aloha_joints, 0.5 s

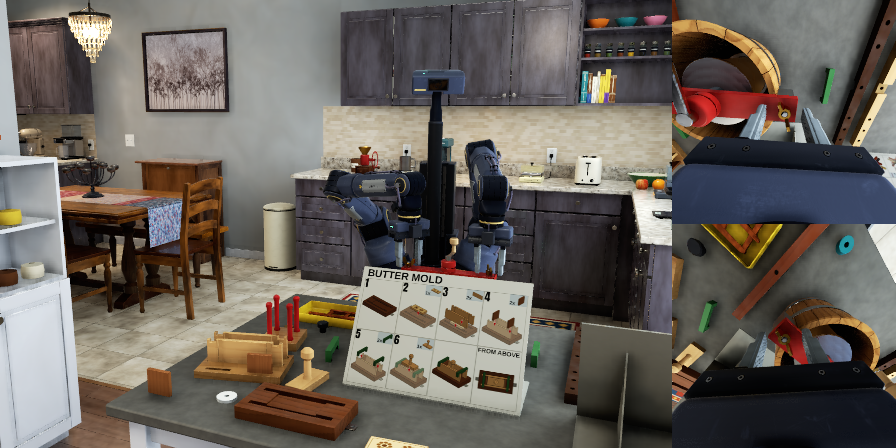R joints -1 58 60 64 -60 97 -166, 533 -6 235, -1 0 -100, -64 77 1, 51. L joints -30 44 -47 65 11 79 162, 569 220 235, 0 0 -100, 16 99 0, 51. Torso joints 481. Base. Camera 2261 248 669, -95 -26 -18, -26 97 0
[-0.521, 0.767, -0.812, 1.140, 0.189, 1.374, 2.829, 0.46, -0.023, 1.018, 1.043, 1.123, -1.041, 1.694, -2.905, 0.46, 0.481, 0.000, 0.000, 0.000]

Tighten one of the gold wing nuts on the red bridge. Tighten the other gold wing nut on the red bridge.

[-0.521, 0.766, -0.812, 1.142, 0.188, 1.375, 2.828, 0.00, -0.017, 1.013, 1.047, 1.132, -1.038, 1.686, -2.905, 0.00, 0.481, 0.000, 0.000, 0.000]
